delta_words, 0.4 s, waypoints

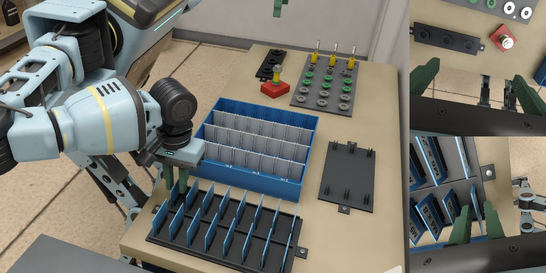R -58 582 604, -1 100 0, -94 -1 35, 20. L 229 386 1161, -1 100 0, -34 0 -94, 110. Base. Camera 631, 0 60 80, 100 0 0

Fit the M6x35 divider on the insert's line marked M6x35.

R near 1 close 17 B500500500
